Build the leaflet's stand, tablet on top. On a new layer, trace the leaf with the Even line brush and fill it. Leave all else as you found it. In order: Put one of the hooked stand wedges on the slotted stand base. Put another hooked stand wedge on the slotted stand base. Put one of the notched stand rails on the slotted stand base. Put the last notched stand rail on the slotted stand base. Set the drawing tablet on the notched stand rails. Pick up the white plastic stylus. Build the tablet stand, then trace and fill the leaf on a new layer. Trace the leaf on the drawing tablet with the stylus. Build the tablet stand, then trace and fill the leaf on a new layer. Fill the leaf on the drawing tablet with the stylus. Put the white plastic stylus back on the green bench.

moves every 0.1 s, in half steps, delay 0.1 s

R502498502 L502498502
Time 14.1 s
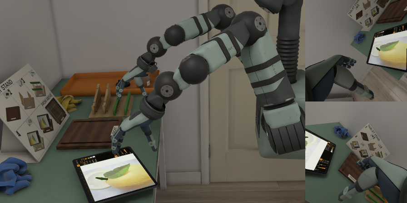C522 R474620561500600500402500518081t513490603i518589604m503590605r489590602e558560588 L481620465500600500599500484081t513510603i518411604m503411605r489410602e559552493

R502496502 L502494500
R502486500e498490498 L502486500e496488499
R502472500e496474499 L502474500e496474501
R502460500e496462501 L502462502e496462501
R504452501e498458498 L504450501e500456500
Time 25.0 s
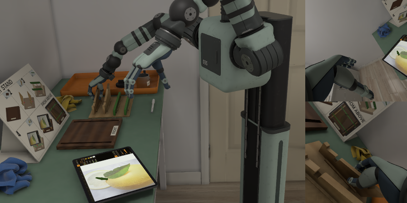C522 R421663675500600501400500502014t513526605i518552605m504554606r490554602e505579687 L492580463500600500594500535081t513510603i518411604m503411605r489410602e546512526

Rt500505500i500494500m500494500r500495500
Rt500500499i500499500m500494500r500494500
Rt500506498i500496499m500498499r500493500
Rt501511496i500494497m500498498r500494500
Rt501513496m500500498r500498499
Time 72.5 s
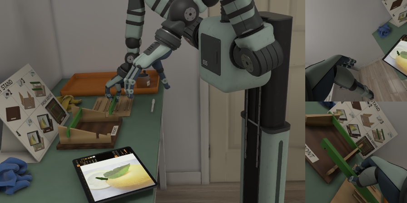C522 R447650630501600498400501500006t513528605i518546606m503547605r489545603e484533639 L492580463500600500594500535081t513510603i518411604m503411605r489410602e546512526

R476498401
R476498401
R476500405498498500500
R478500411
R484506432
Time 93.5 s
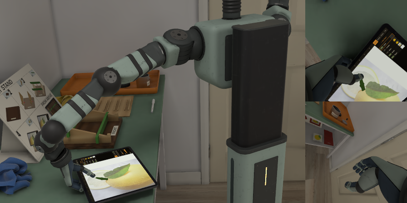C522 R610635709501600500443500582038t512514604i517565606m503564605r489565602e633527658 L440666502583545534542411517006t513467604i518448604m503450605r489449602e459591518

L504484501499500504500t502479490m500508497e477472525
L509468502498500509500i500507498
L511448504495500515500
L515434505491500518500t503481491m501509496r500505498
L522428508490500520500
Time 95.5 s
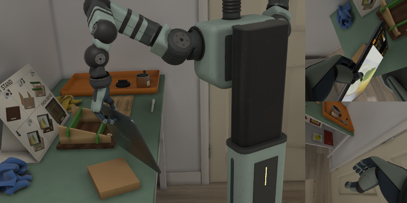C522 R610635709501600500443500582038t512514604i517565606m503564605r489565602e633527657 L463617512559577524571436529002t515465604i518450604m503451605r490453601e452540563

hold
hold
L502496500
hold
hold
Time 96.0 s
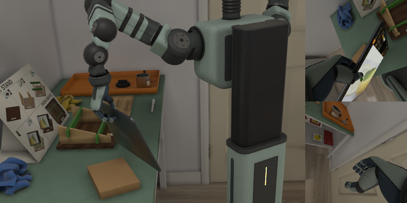C522 R610635709501600500443500582038t512514604i517565606m503564605r489565602e633527657 L463616512560577524571436529002t514465604i518449604m503451605r490453601e452539563

L504498501
hold
L502496500
L502494498502500500500t497482491m501509495
hold
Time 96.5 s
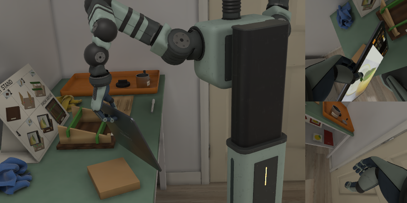C522 R610635709501600500443500582038t512514604i517565606m503564605r489565602e633527657 L463616512560577524571436529002t514465604i518449604m503451605r490453601e452539563

L501494504
L496488511500502498500e510486516
L491478524502506498500e518474529
L485470538502508500500e526464539
L478470553502512500500e535458552
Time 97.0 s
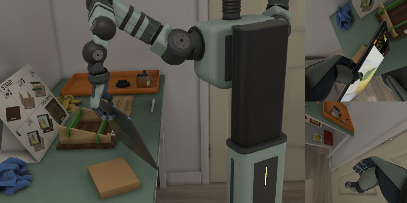C522 R610635709501600500443500582038t512514604i517565606m503564605r489565602e633527657 L462614514560576523571435527002t514465604i518450604m504451605r490453601e454537566

L471474567502514500500e536466564
L466482583502518500500
L462488592502520500500
L459494596504522499500
L457496597504522501500
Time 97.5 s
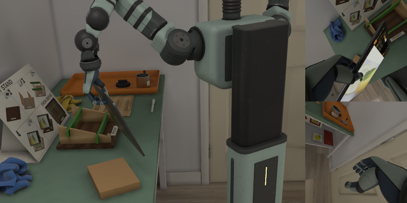C522 R610635709501600500443500582038t512514604i517565606m503564605r489565602e633527657 L453609533563576515574435516002t514465604i518450604m504451605r490453601e462531582

L459496596504520501500
L459496596502520500500e526506556
L459496596502522500500e529496543
L459496596504522499500e532486528
L459494596504520501500e527488521
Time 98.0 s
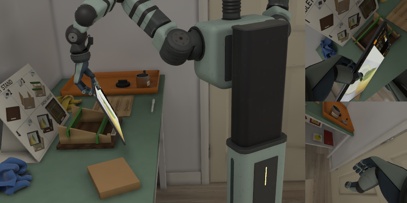C522 R610635709501600500443501582038t512514604i517565606m503564605r489565602e633527657 L442610558565576504576435500002t514465604i518450604m504451605r490453601e469531597

L459494596504520501500e519500521
L460496592504520501500e510504516
L463496587502520500500e504506511
L469496576502516500500
L474496561502514500500
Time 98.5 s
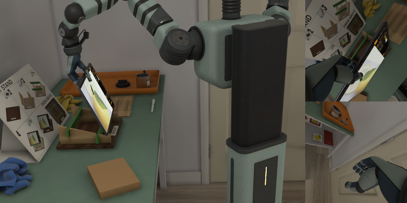C522 R610635709501600500443500582038t512514604i517565606m503564605r489565602e633526657 L430610583564577493575436485002t514465604i518450604m504451605r490453601e473530602

L481494545502510500500
L488494529502506500500
L495494515502504500500
L499496506t496482491m500511495r500501500
hold
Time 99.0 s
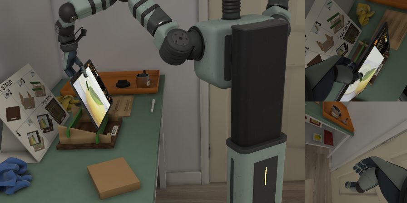C522 R610635709501600500443500582038t512514604i517565606m503564605r489565602e633526657 L425610594563577489574436478002t514465604i518450604m504451605r490453601e472531602

hold
hold
hold
hold
L501494496
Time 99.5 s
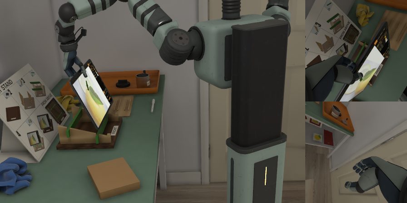C522 R610635709501600500443500582038t512514604i517565606m503564605r489565602e633526657 L425610595563577489574436477002t513465604i518450604m505451605r490453601e472531602

hold
hold
L504496497t497483492i500508498r500502499
hold
hold
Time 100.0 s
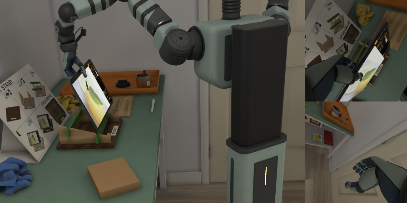C522 R610635709501600500443501582038t512514604i517565606m503564605r489565602e633526657 L425610594563577489574436477002t513465604i518450604m505451605r490453601e472531602

hold
hold
hold
hold
L502508500500496498500
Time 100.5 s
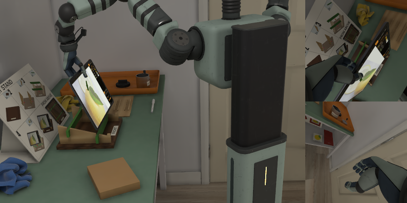C522 R610635709501600500443501582038t512514604i517565606m503564605r489565602e633526657 L425610594563577489574436477002t513465604i518450604m505451605r489454601e472531602

L500520500498492498500
L500530502498490498500
L500532502500490500500
L500528500
L498522498500496498500
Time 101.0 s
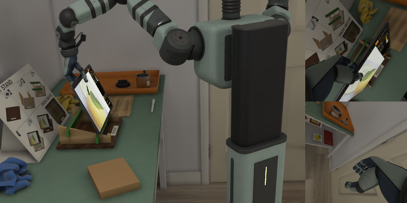C522 R610635709501600500443501582038t512514604i517565606m503564605r489565602e633526657 L425616595564577492575436483002t513465604i518450604m505451605r489454601e471534604

L484520499498498492500
L465524499499498486500
L449528500499498484500
L445534501499498484500
L447538501498496488500
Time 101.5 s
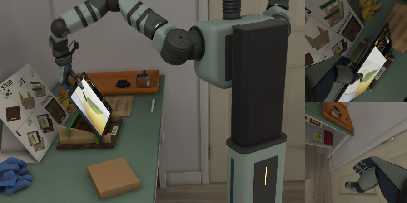C522 R610635709500600500443500582038t512514604i517565606m503564605r489565602e633526657 L418623595570571493570430485002t513465604i518450604m505452605r489454601e461541597

L453540501498496490500
L458542503496496493500
L460546502497494496500
L464550501498494498500m499510495r501504498
L467550501498494498500
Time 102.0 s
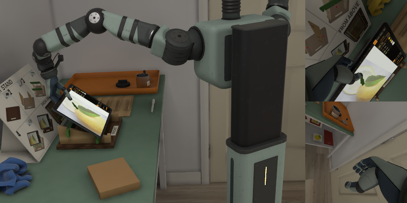C522 R610635709501600500443500582038t512514604i517565606m503564605r489565602e633527657 L406635596576564494563423490001t512465604i518450605m505452605r489452601e446557582

L471550500496494501500
L478546501496494501500
L486536501496494503500
L494524499
L504514499499498504500
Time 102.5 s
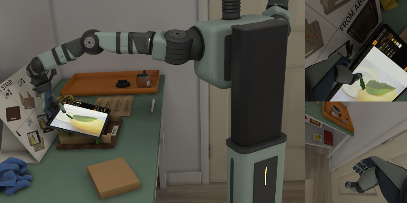C522 R610635709501600500443501582038t512514604i517565606m503564605r489565602e633527657 L399648596578563496563422495001t511464603i518450605m503451605r489450602e442573577

L514508497t501483493
L520510498
L522510498
L522510498
L520508496t502481492i499505498m501509495
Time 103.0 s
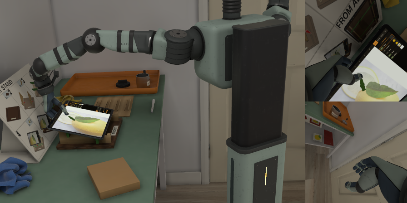C522 R610635709500600500443500582038t512514604i517565606m503564605r489565602e633527657 L401650596577564496564423496002t511466604i518451604m503452605r489451602e443571579

hold
L507506496
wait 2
Lt501490497i500503499m500505498r501503499
Lt500501500i500501500m500501500r500501500
Li500499500m500499500r500499500
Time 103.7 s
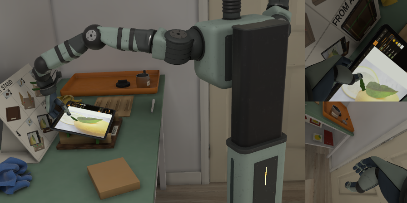C522 R610635709500600500443500582038t512514604i517565606m503564605r489565602e633527657 L403650596577564496564423496002t511466604i518451604m503452605r490450602e443569581

hold
Lt500500499i500498500m500498500r500498500
Li500498500m500498500r500498500
Lt500504500i500495500m500495500r500495500
L505502497t501510500i500490501m500492500r500492500
